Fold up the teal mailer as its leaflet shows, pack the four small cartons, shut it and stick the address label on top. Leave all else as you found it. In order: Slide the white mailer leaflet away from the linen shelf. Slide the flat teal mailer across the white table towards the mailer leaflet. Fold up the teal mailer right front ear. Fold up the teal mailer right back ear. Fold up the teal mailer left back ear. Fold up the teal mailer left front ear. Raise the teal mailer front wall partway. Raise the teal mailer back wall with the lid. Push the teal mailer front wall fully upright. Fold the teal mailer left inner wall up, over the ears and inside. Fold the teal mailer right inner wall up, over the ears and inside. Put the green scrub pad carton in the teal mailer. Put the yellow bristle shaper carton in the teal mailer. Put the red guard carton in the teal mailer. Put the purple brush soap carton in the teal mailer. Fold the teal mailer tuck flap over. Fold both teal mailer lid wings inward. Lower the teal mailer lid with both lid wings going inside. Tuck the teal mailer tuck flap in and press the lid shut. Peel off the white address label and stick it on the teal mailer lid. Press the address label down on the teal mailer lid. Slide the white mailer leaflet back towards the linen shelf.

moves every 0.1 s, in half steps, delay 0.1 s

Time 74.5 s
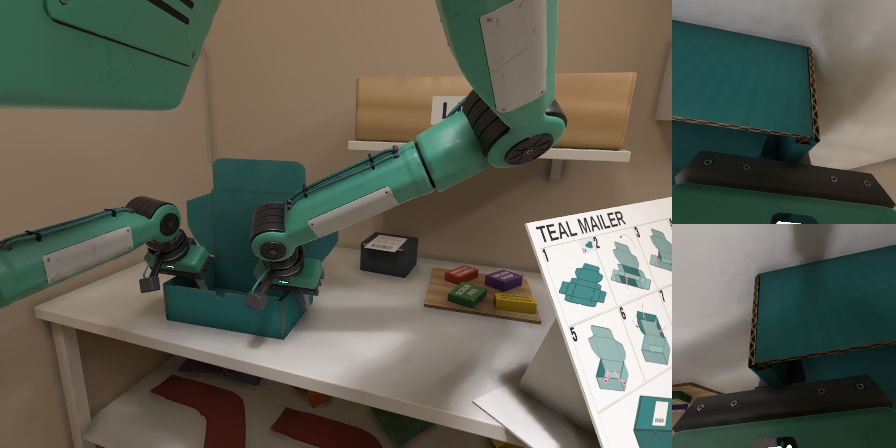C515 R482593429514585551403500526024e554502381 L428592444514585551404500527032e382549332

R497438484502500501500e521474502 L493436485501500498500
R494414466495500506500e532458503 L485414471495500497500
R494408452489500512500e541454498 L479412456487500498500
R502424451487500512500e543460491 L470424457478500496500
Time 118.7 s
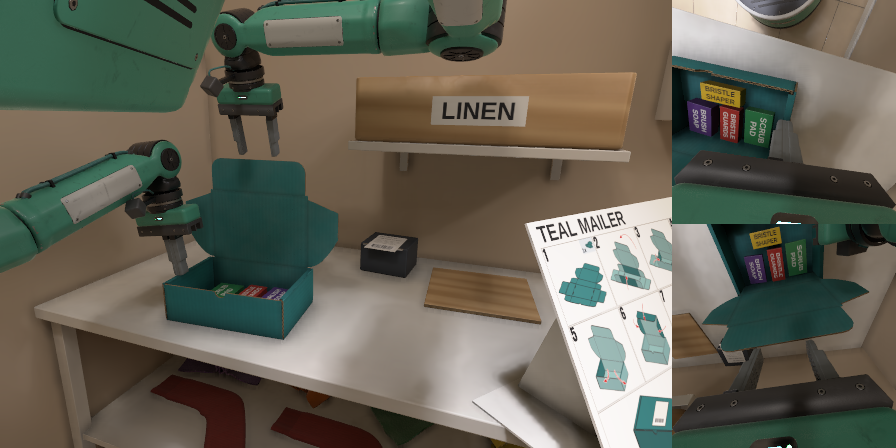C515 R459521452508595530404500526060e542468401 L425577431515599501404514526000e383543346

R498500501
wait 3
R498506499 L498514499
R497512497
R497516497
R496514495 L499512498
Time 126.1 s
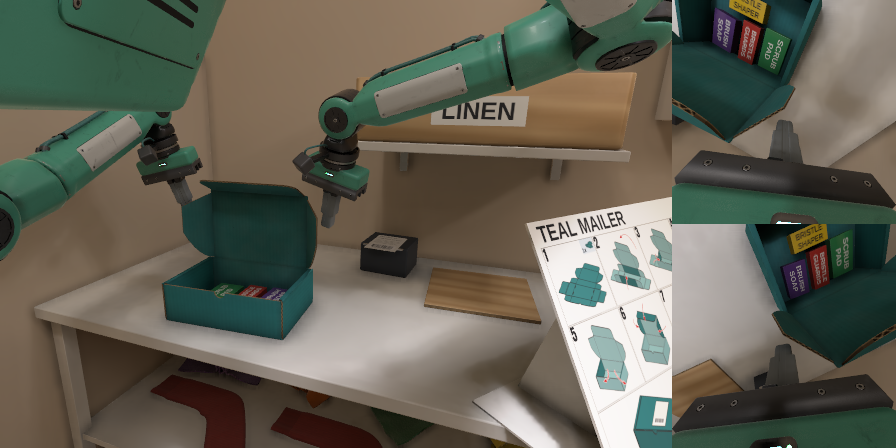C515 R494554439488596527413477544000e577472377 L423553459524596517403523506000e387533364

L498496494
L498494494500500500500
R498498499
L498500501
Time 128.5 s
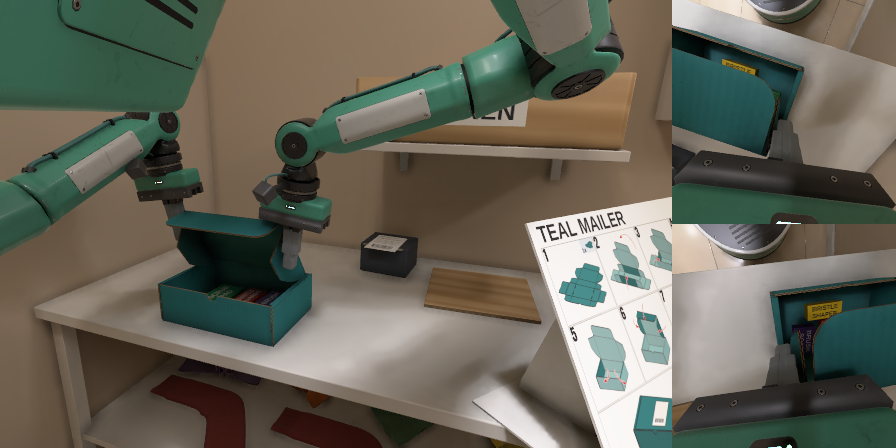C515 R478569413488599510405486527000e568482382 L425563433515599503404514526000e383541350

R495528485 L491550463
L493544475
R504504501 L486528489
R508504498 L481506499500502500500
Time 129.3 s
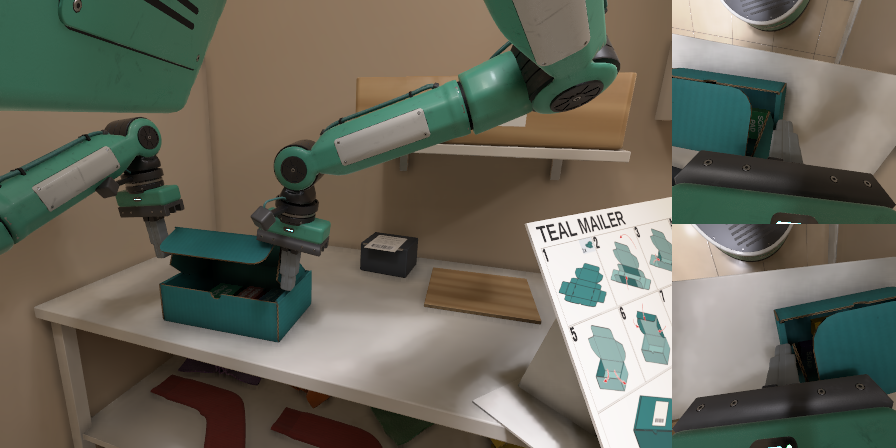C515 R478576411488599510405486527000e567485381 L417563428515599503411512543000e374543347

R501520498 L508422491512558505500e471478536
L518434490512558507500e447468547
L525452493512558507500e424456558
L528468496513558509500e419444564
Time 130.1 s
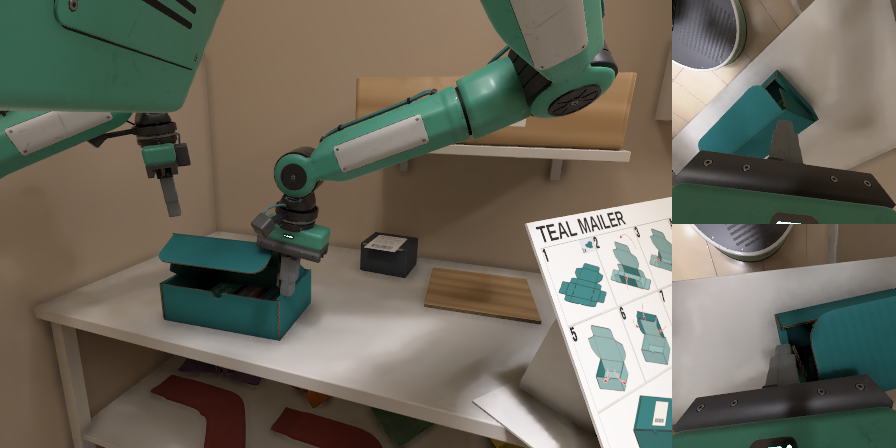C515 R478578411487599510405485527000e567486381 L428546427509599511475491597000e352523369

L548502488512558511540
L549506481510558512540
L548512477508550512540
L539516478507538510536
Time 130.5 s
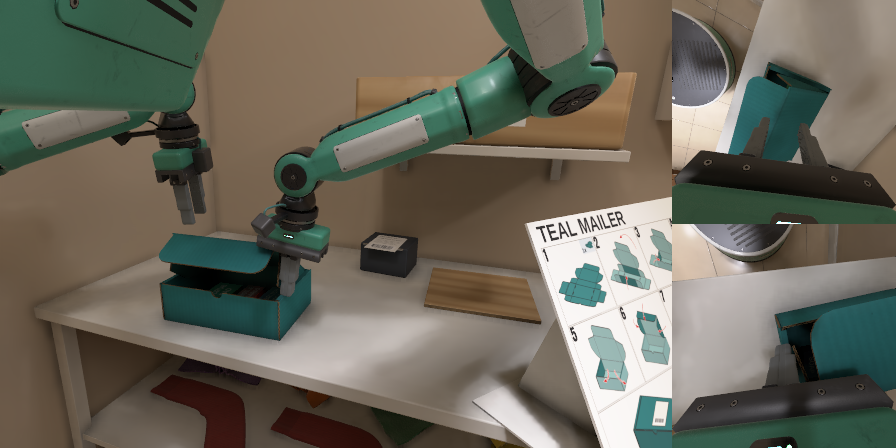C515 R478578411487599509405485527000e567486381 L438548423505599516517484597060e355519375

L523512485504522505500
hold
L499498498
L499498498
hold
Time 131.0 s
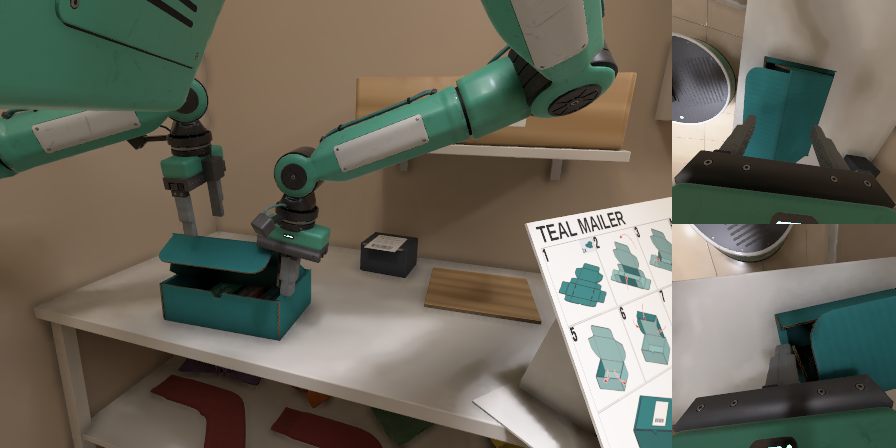C515 R478578411487599509405485527000e567486381 L441549421505598517527483595076e357519375

hold
L500498500
L502498499
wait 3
R501514498 L494534487
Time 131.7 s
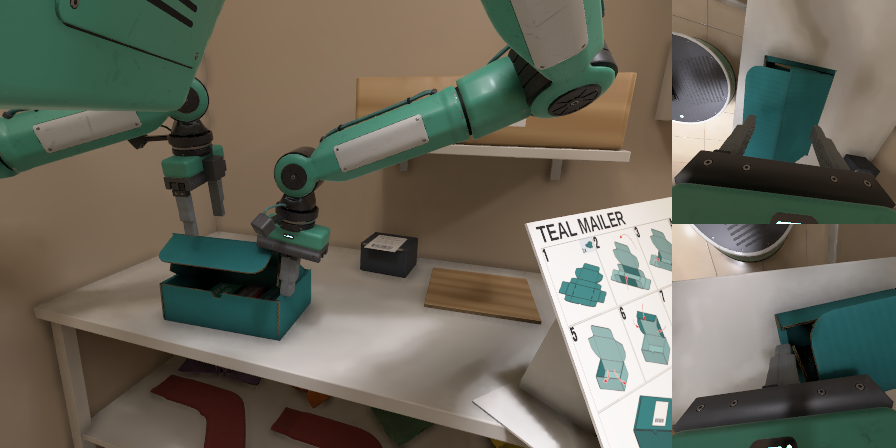C515 R478578411487599509405485527000e567486381 L442549421505598517527483595076e357519375

R501516498 L491570476
L490584474500502500500
L493568485
L499540498
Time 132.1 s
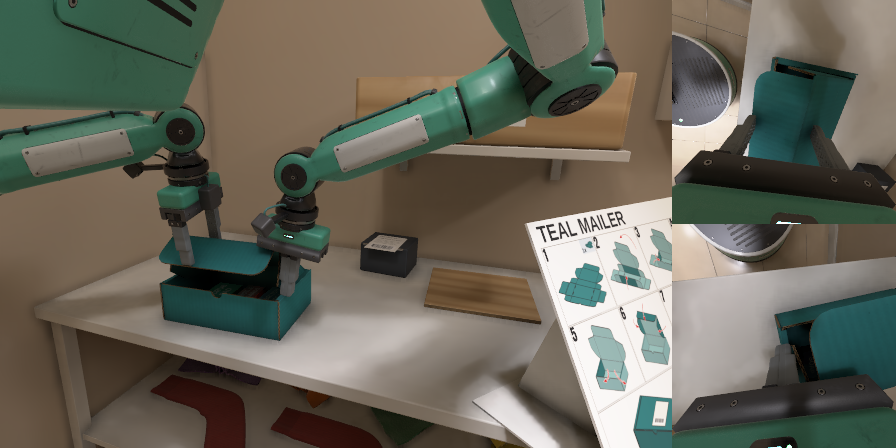C515 R478578411487599509405485527000e567486381 L440564417505598517527482594076e354524369

L503514510
L508496527
R503516497499500498500 L510490541
L511500543
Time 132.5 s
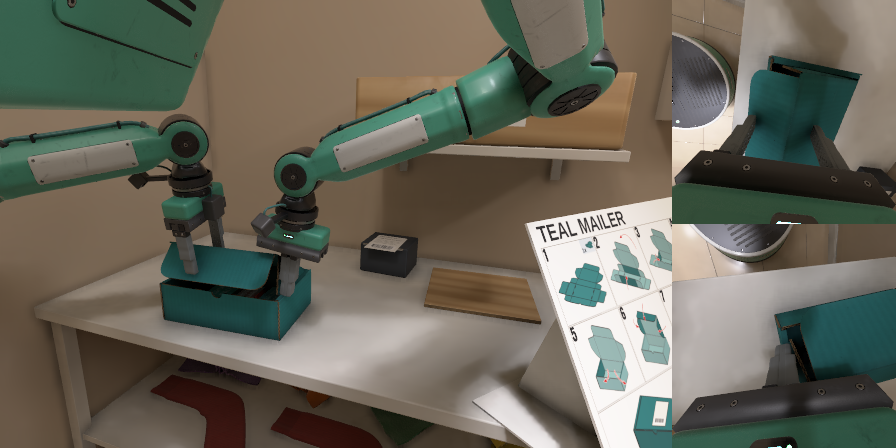C515 R477578412487599509405485527000e566486381 L442565422505598517527483595076e357523371

L509512537
L506524521
R501516498 L502530506
L496532493
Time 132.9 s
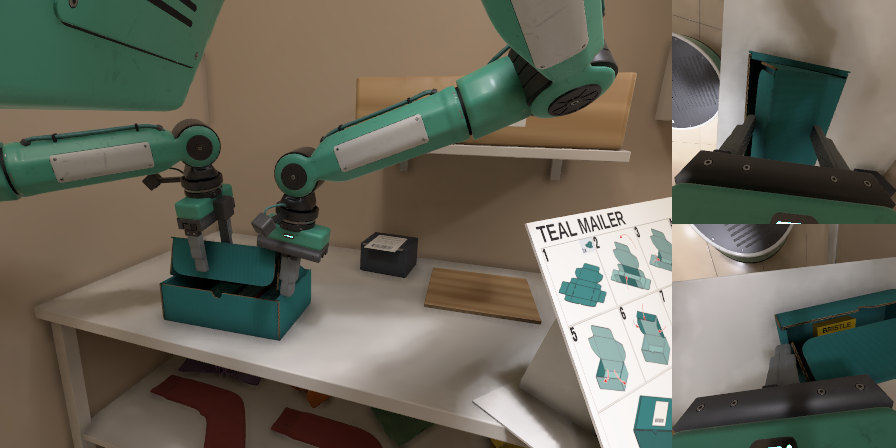C515 R478578411487599509405485527000e566486381 L443569427505599516527483595076e360523372

L495528489
L495524491
hold
hold
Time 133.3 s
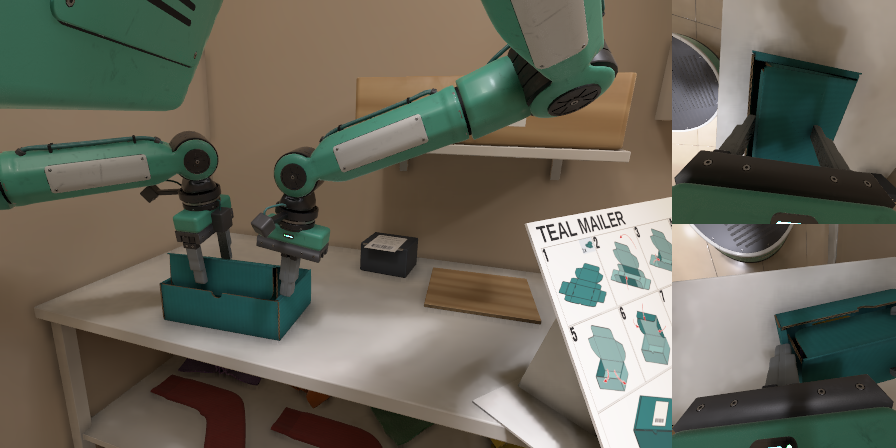C515 R477578412487599509405485527000e566486381 L443572426505598518527481594076e359524371

hold
L496508493496500501530
L495510489
L494506487
R505512496 L494502487500500500500
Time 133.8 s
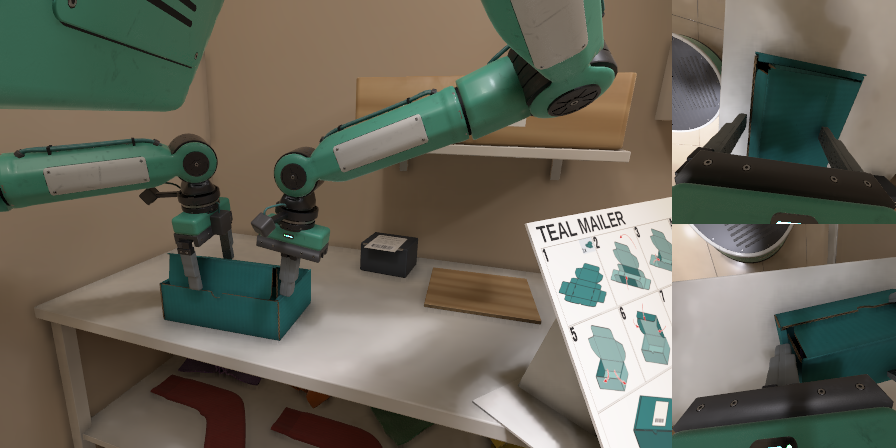C515 R477578412487599509405485527000e566486381 L442574425505598517527482595107e358525370

R519492494500498494500 L494516487
R535470492503492489500 L497530489
R546454493508478477500 L497534489
R555454496512466463500e496450522 L497528489
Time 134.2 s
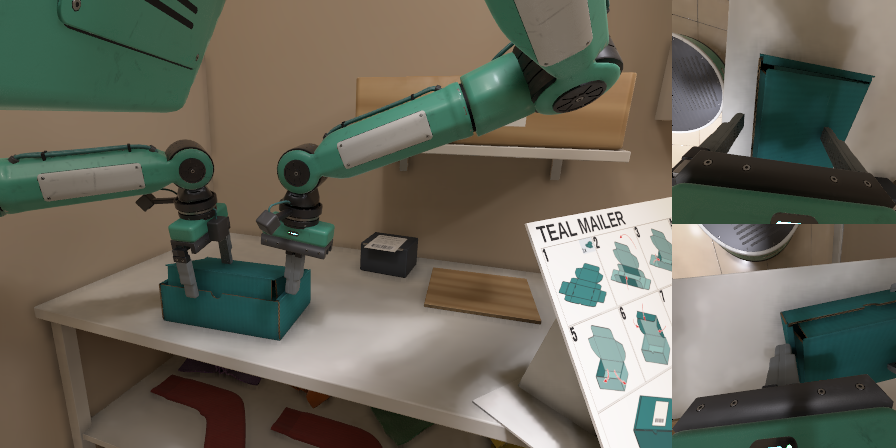C515 R482574411492599510403490522000e569482381 L442577423505598517527482594106e357526368

R553472511513460454500e481456533 L495518491
R550488529513460452540
R551496553511460453500 L497504497
R556498575512460455500
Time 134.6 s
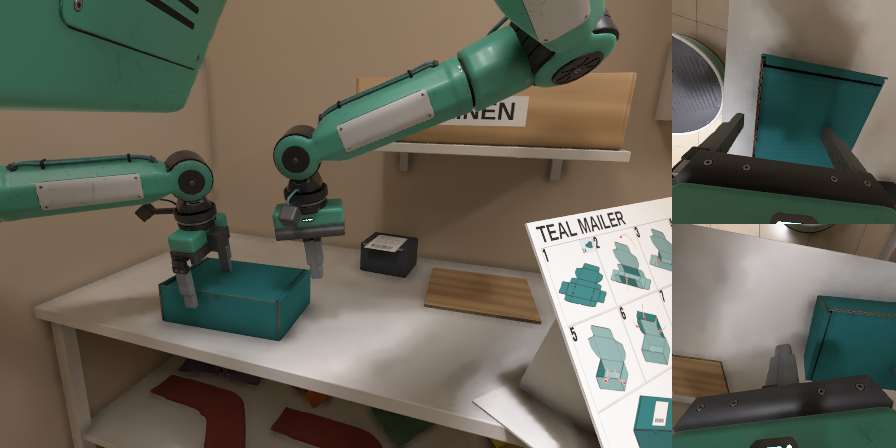C515 R494569415519596520402520495010e565474387 L442580422505598518527482594107e357527367

R554498588511464459500e464474532
R551498595509466462500
R548498598510468464500
R546500599511468466500
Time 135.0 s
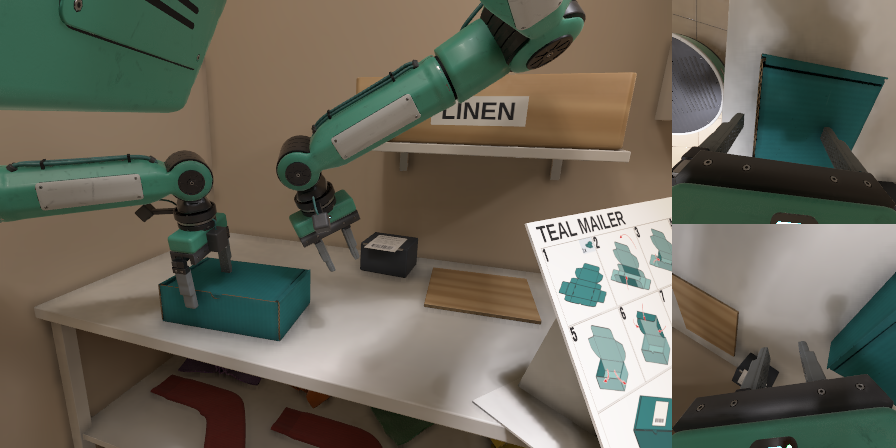C515 R506569435539585535417549472040e558470393 L442580422505598518527481594107e357527367

R544498598511468466500e463488524
R546500597511468466500e471504515
R543510594510466464500e478530504
R539522582510466464500e480554497
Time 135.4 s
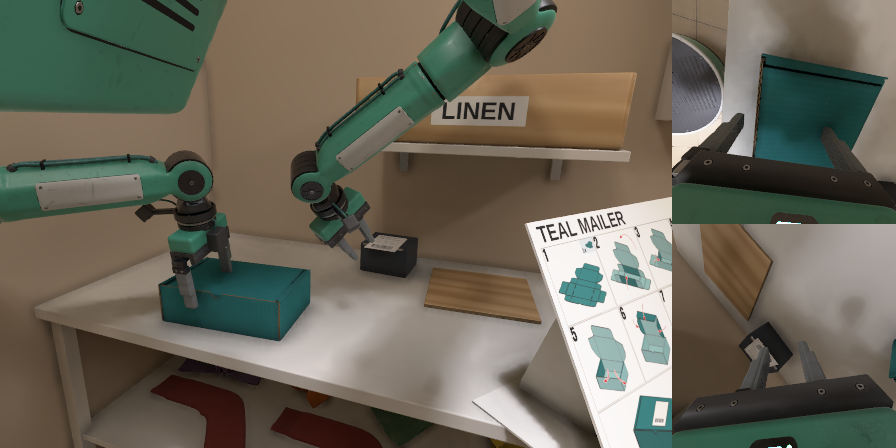C515 R515569456549571551440570460040e552471396 L442580422505598518527481594107e357527367

R532530564510472470500e482552495
R521530544508480479500e482546495
R508520521505488488500e487530498
Re495518497
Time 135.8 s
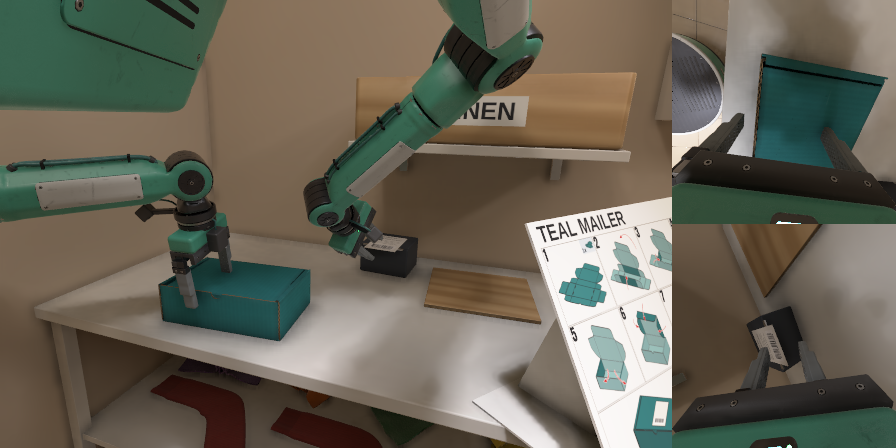C515 R521575469551558564464582455040e549480395 L442580422505598518527481594107e357527367

hold
R499498498
R501498502 L497498497
R507496517 L493474496
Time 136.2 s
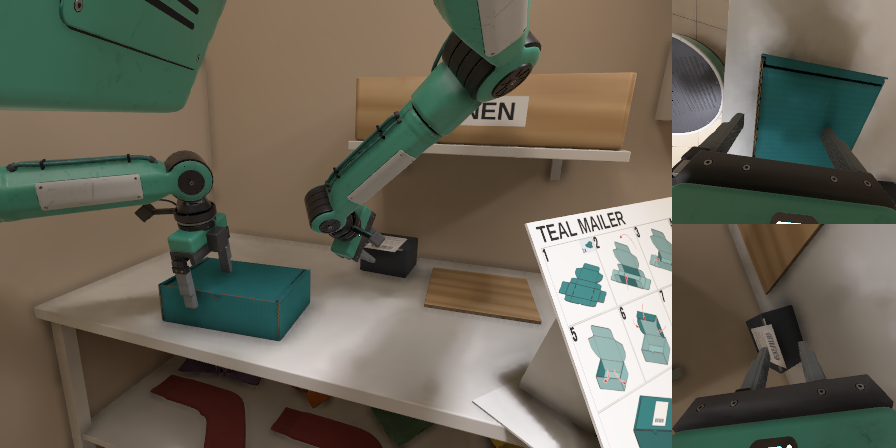C515 R521576469551557564465582455040e549480394 L442580422505598518527481594107e357527367

R514494533 L485446500
R516494541 L475432520493498498500
R515494537500500500460 L466438541484498496500
R509496522 L462450568479500494500
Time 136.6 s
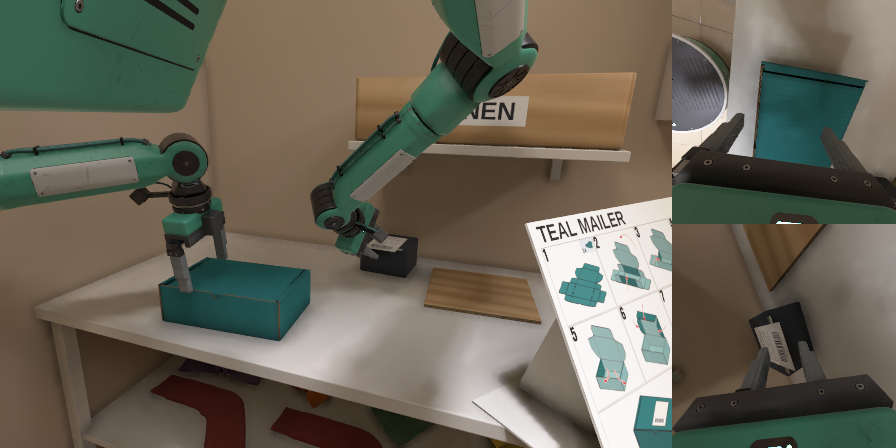C515 R524575476551557564465582455040e548481395 L438570425506599514527485595106e354523371

R502494508e491496505 L462464582477500494460
R502478506504500499500e497488505 L470478576480500497460
R504466505508500500500e505486503 L482488558487500500460
R507444510518500497500e509482502 L490494530
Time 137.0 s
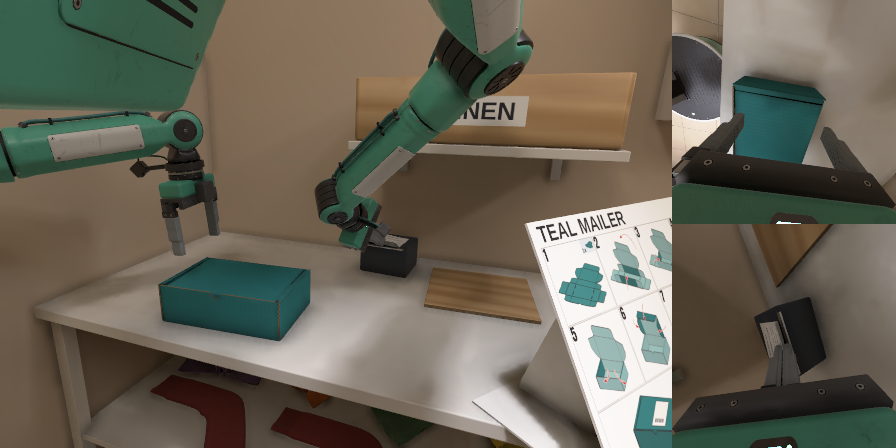C515 R525572480551556565465583456000e549478396 L431563440509600499527499596106e357515379

R507432510524500495500e509480502 L496494507500500500460
R501432504521502494500e507478502 L497498497502500501460
R495442489515500495500 L498498499500500500474
R480454460510500497500 L500498500500500500500
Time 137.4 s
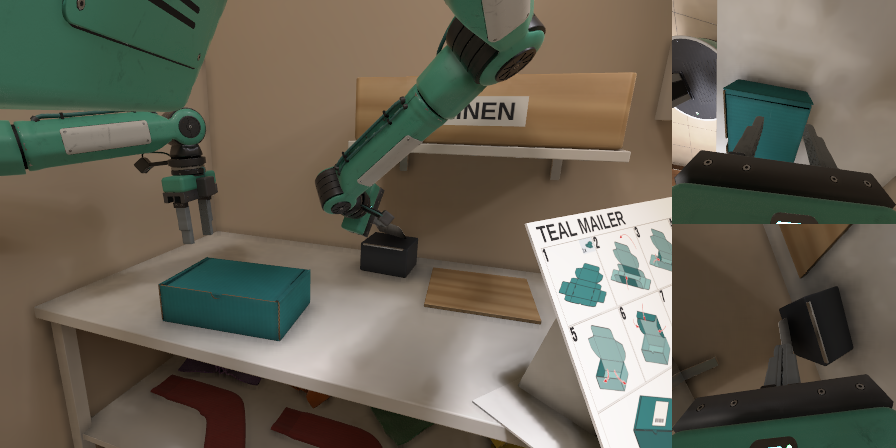C515 R526559481553544572468589469000e552473395 L430563443508600498527500596040e358515380

R469470430 L500498500
R455480413e506494498
R447488405500498500500e500500500
R439496408498496499500e490510503
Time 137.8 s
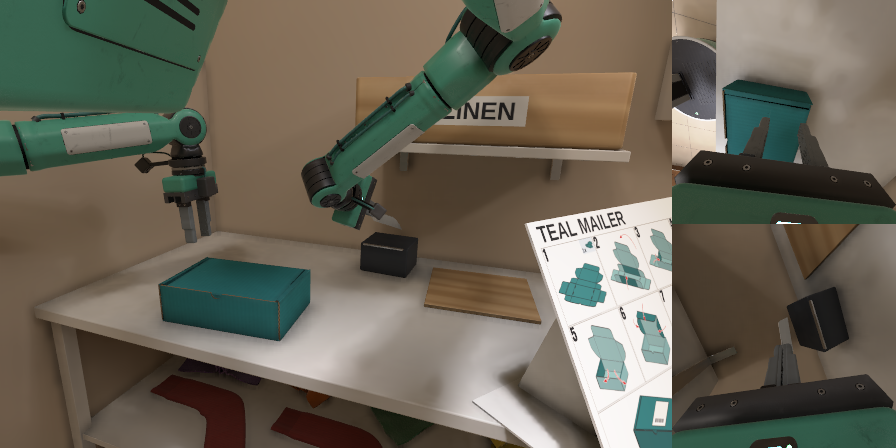C515 R519553467553542574469590471000e555471394 L430563443508600498527500596040e358515380

R434502411498494499500e479512508
R427502415498492499500
R424500420496490499500
R419500424496490499500
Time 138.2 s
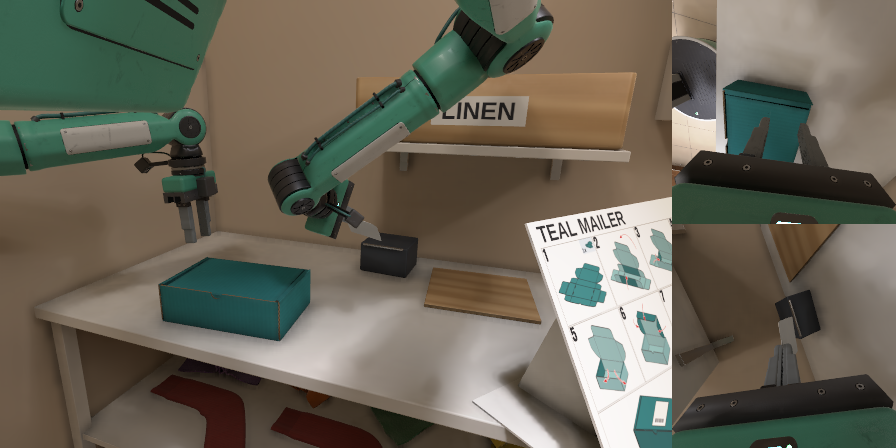C515 R505554448549543576471590468000e551474396 L430563443508600498527500596040e358515380

R416500427496490499500e451522517
R411500433496490499500e439524518
R406502438498492499500e432528518
R404504445498494499500e421536515
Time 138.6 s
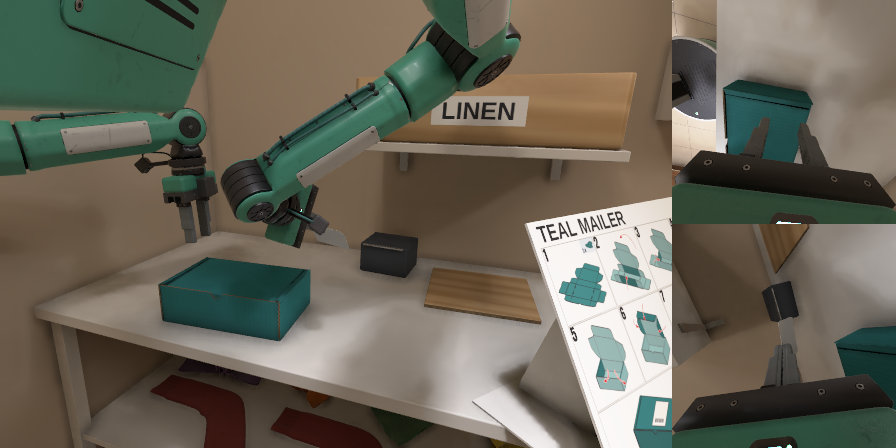C515 R487554434544545578474589463000e539479399 L430563443508600498527500596040e358514380

R401506455e414540511
R398514468e408542507
R399522476e406544501
R418520485e424534498
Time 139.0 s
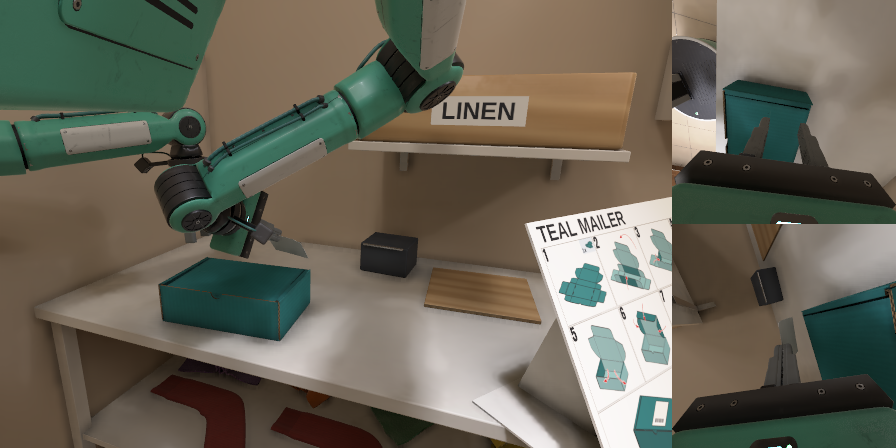C515 R466557425542546578475589462000e520488401 L430563443508600498527500596040e358515380

R441514491
R470506497
R491502498
hold
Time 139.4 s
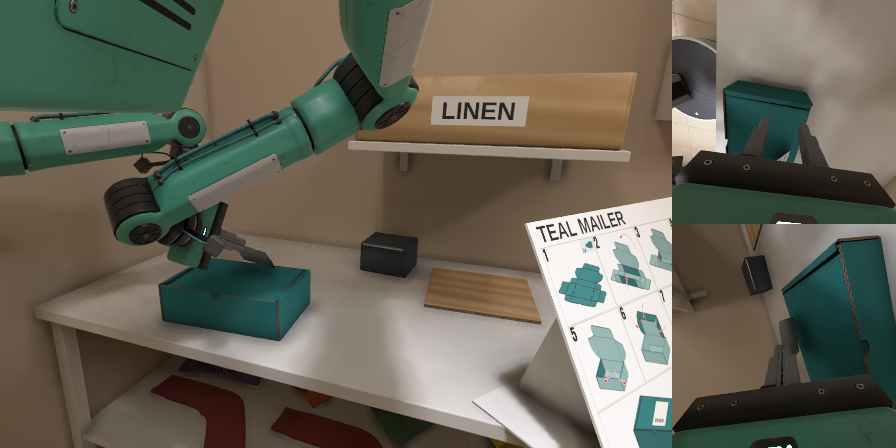C515 R455559424543545578475589462000e512491400 L430563443508600498527500596040e358515380

hold
R501498498
hold
hold
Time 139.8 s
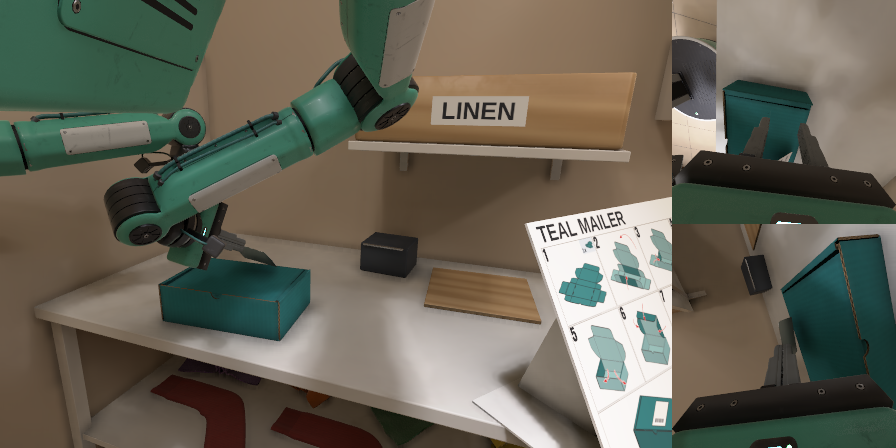C515 R455559424542546578475589462000e512491400 L430563443508600498527500596040e358515380

R504498499
hold
hold
R501498498
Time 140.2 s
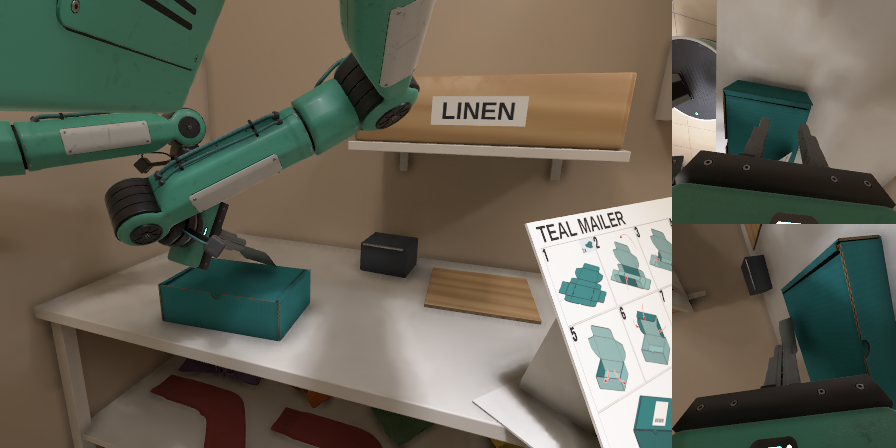C515 R455559424542546578475589462000e512491400 L430563443508600498527500596040e358515380

hold
R501506496
R502520493
R501532489
R499536482
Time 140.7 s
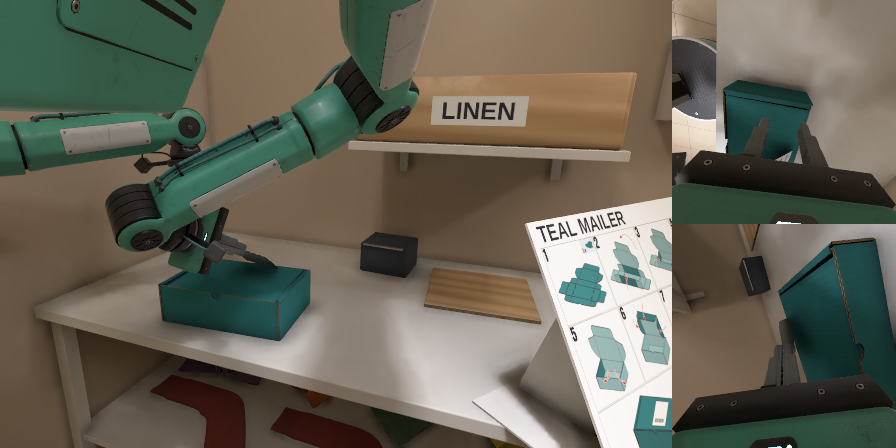C515 R456563423542546578475589462000e512494399 L430563443508600498527500596040e358515380

R496536478
R494536481
R495536485e484520490
R498534488e487516491
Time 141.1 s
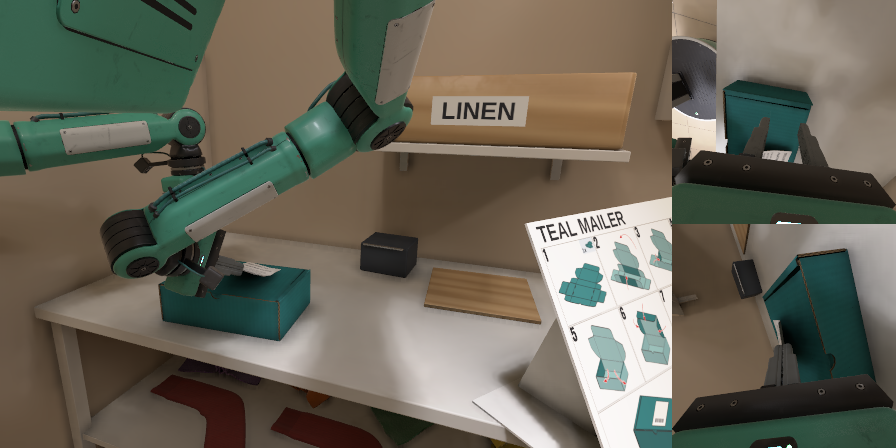C515 R455571419542545578475589462000e509499396 L430563443508600498527500596040e358515380

R500522494500500500513
R502504499
R501492502
R502494501
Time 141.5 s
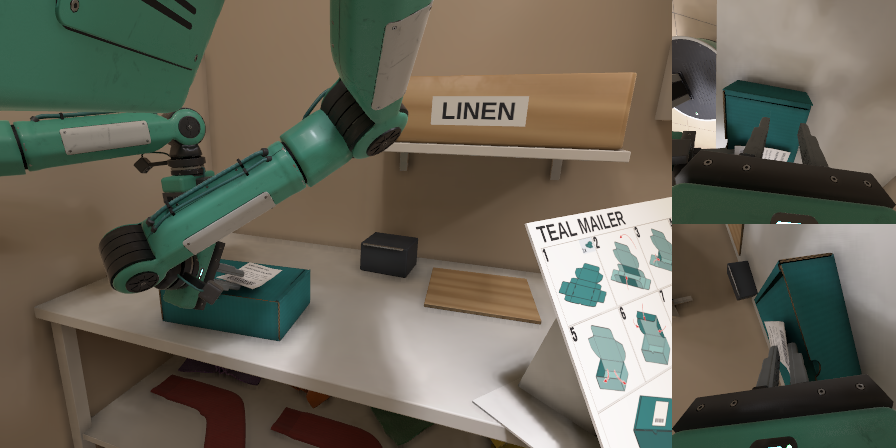C515 R455574419542546578475589462013e508500396 L430563443508600498527500596040e358515380

R498496488498500501500 L512500492499500498500
R494494466494500502500 L535504485498500494500
R500488458489496505500 L560510476498500492500
R516482468483486507500 L577518471498500494500
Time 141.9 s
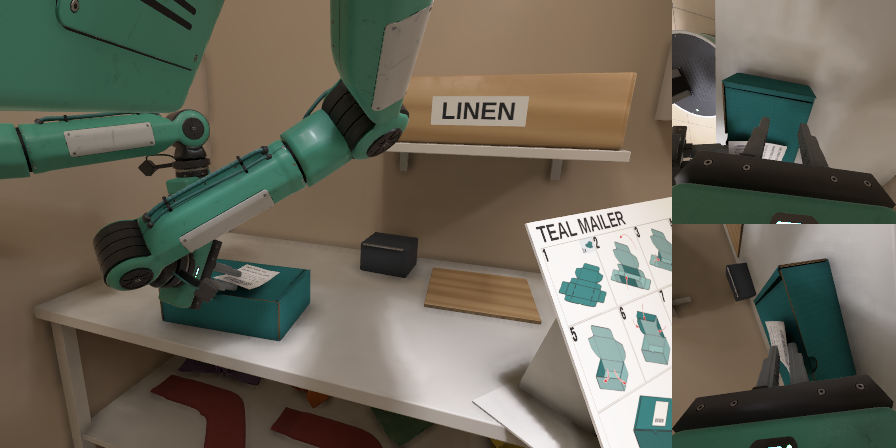C515 R454573414541550577474587458013e510501395 L436564441512599497527500596040e361516380

R537476478476474511500 L589524471500500500500
R556470479472464517500e619422521 L594528472502500506500
R575464478466466520500e645406509 L585532477504500513500
R585462477463478522500e655406489 L568536482506500519500
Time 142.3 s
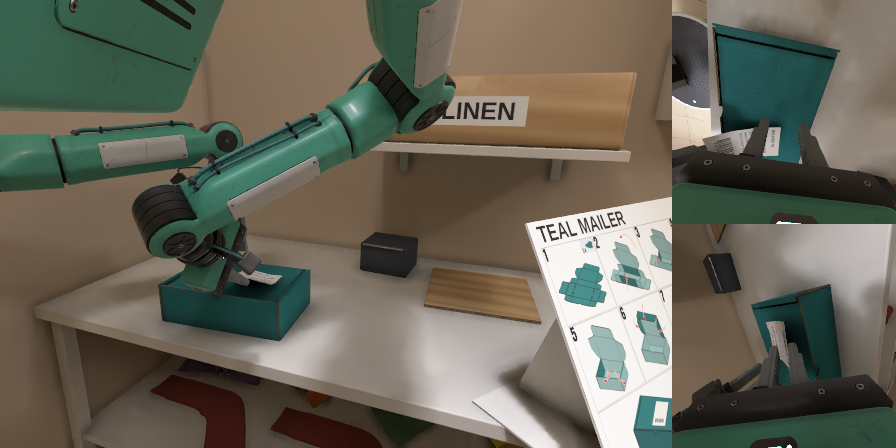C515 R465567410518568571477573436013e533487399 L455571436508600497527501596040e376518380

R590462481460488520500e655410468 L543534489507500517500
R592462487460492520500e654408450 L517534493505500509500
R592466493461496518500e641414435 L498520494
R593470497465498515500e628414426 L492500488
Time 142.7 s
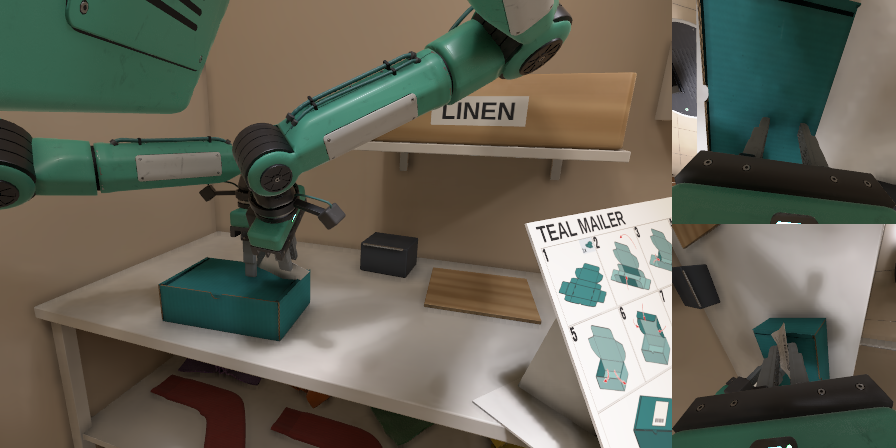C515 R485560407503587549473548416013e564468389 L461577434500600500526500596040e384519381

R584474500470498513500e602436423 L493488483
R566480503480500510500e579470428 L494484485
R543488504487502506500e552490449 L495488483
R517496501e519500480 L493500477
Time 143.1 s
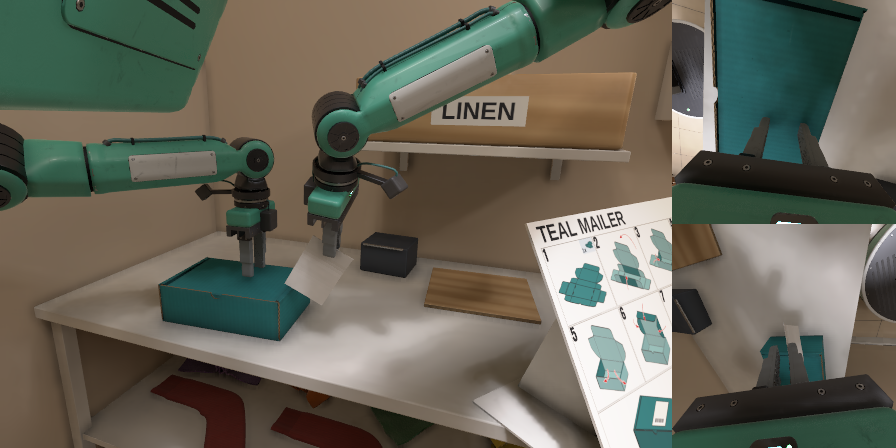C515 R499556407495594534470531410013e582460374 L460575431500600500526500596040e381520380

L492510479
L492516488
L495508491
L497494489
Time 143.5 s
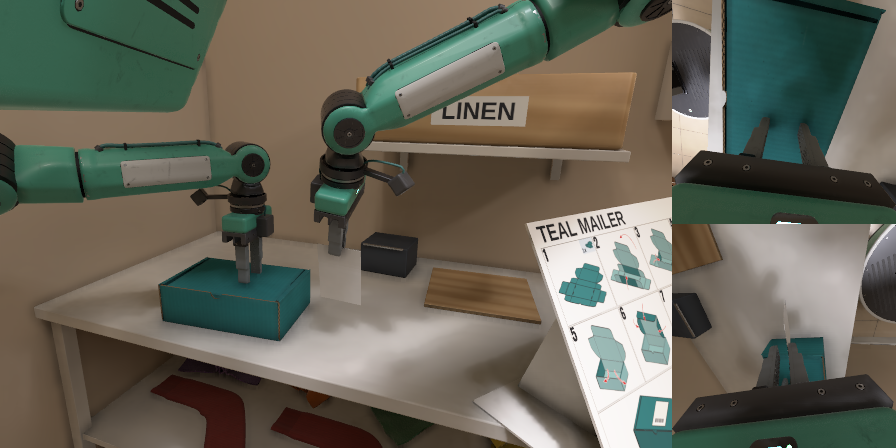C515 R499556408496594533470531410013e582460374 L459577428500600500527500596040e380521378

L495486485
L495482485
L493488483
L491500478
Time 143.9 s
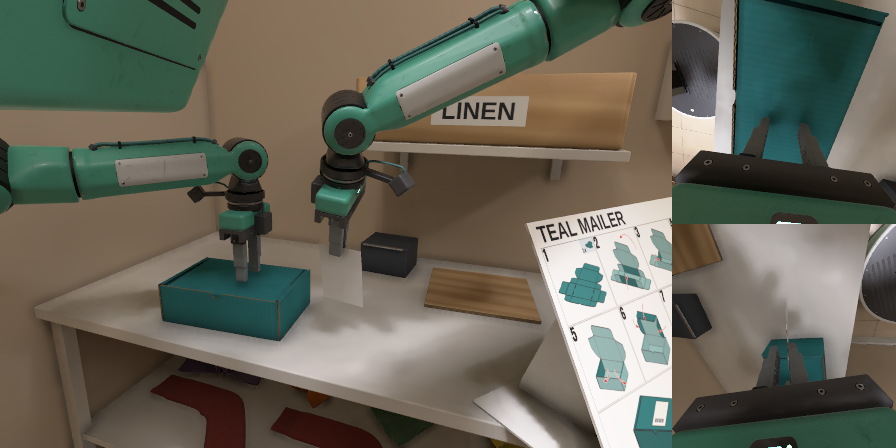C515 R500556408496594533470531410013e583460374 L458575425500600500527500596040e377522377

L494510479
L496516487
L498514494
hold
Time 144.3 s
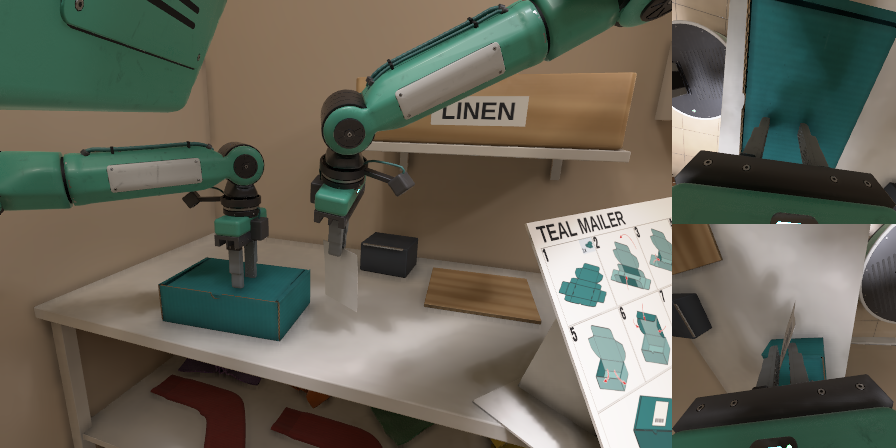C515 R500556408496594533470531410013e582460374 L457577423500600500527500596040e376524376

hold
hold
hold
hold
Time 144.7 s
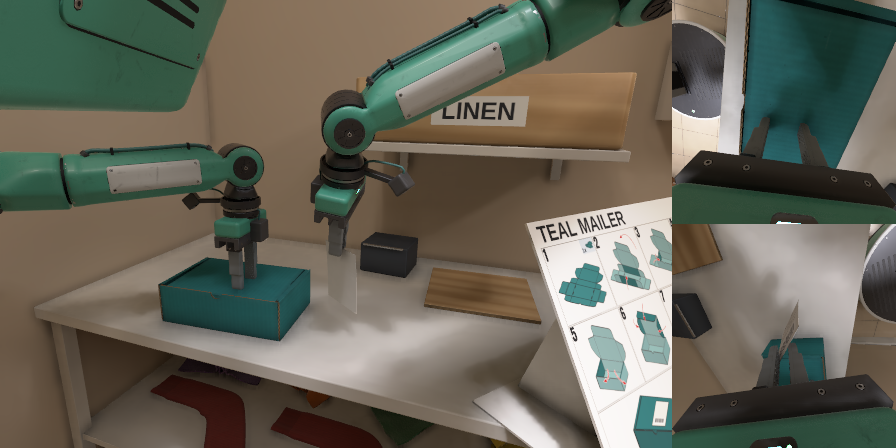C515 R500556408496594533470531410013e582460374 L457577423500600501527499596040e376524376

R498500499
hold
hold
hold
R498498499500500500487 L496476501
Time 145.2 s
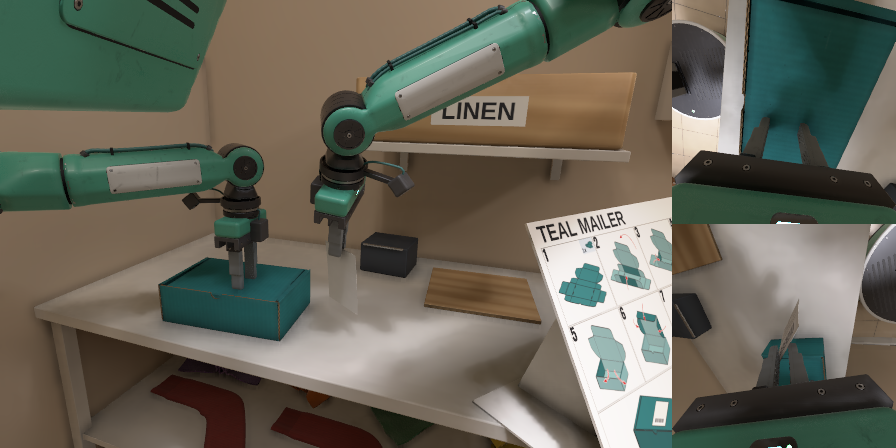C515 R500556408496594534470531410013e582460374 L457577423500600501526499596040e376524376

L491452505
L478444517499500498500
R497494497504500499500 L461456529499500496500
R484474496517502493500 L441464547498500494500
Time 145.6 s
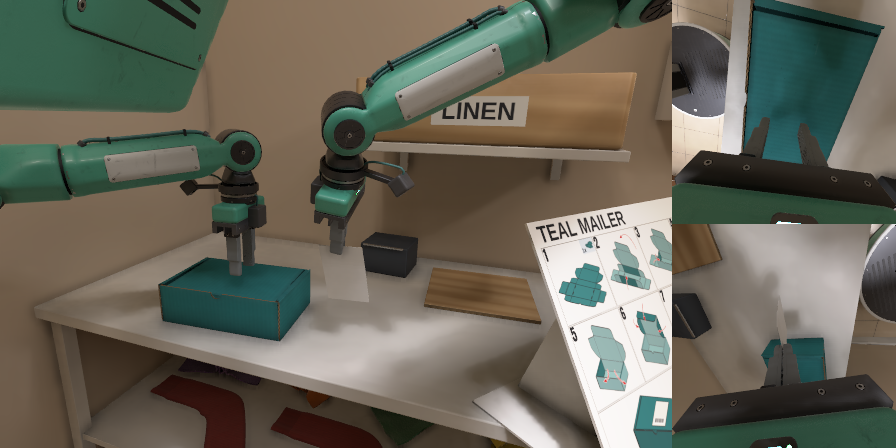C515 R500556408496594534470531410000e582460374 L455569425501600500527500596040e372521378

R471456500533504486500 L427472557498500492500
R454462506546504480500 L417480558498500492500
R441476511555502475500e404556577 L417484556498500492500
R425488516557500475500e373566586 L432488543
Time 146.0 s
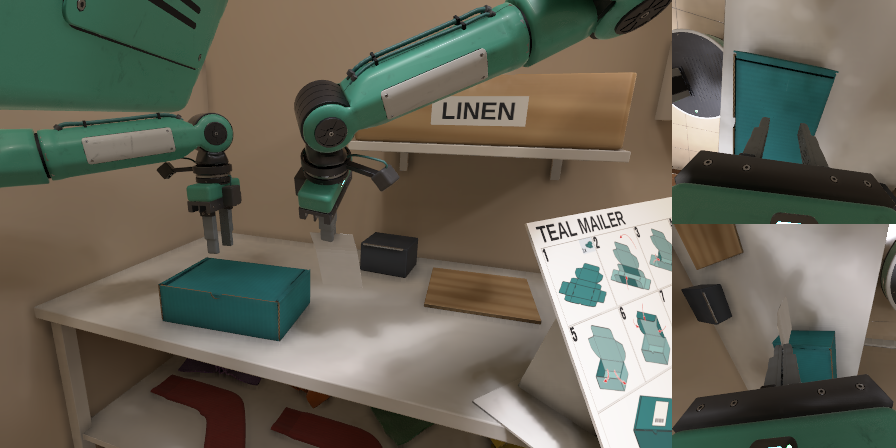C515 R493549409506582557473556422000e570467385 L439564437506600499527500596040e362516380

R416492519555496473500e362570577 L452494527499500496500
R411498523543492477500e366556561 L474496512
R406506526532490482500e374544546 L490498503
R408516534521488487500e393530532
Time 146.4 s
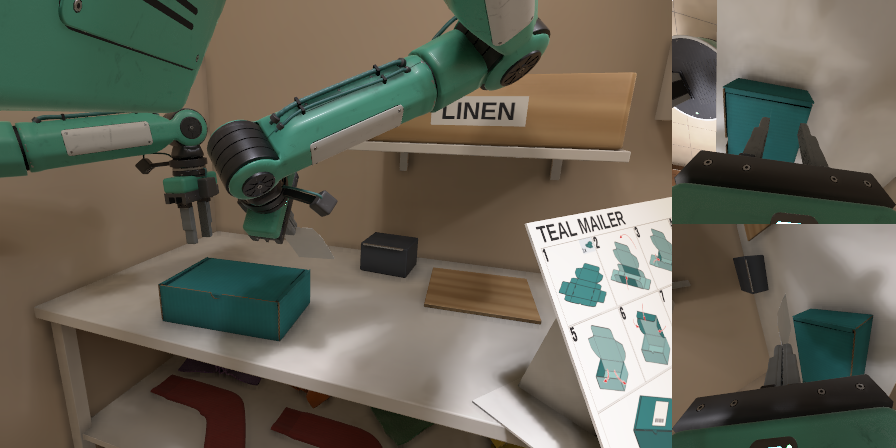C515 R475548414515555582488583446000e542479398 L430563443509600498527500596040e358515380

R412524535514488492500e410524521 L501498498
R428526532509488495500e433516514
R447522526506490498500
R473512514502494499500
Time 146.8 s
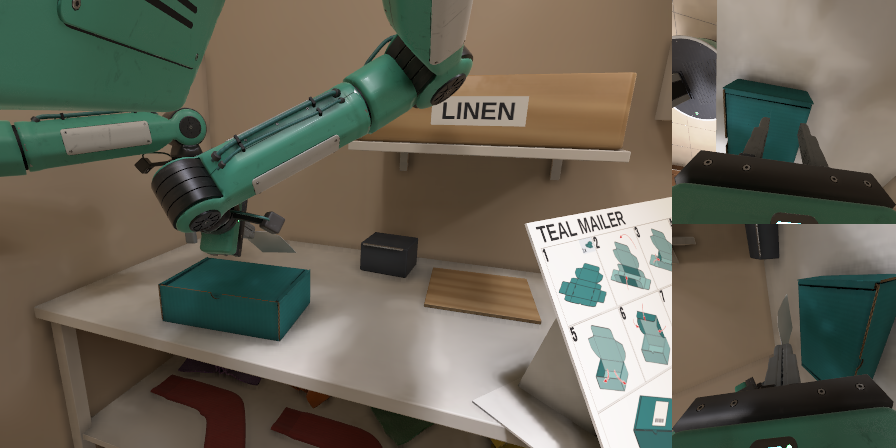C515 R457554421511546588497589454000e527484401 L430563443508600498527500596040e358515380

R492502502
hold
hold
hold
